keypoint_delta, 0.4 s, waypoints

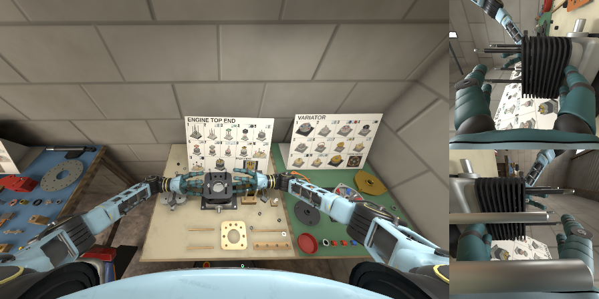R 45 595 292, -100 -2 0, 2 -100 0, 112, tips 18 -67 131, 19 66 131, -19 66 131, -19 -66 131. L -94 597 278, 100 -3 0, 3 100 0, 112, tips 19 70 129, 19 -66 131, -19 -66 131, -19 70 129. Base. Head 0 52. Camera 1526, 0 79 62, 100 0 0

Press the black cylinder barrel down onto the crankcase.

R496507499499495500503495500t500500500i500500500m500500500r500501500 L501501499501498499499498501t500495502i500501500m500501500r500495502 B500500500
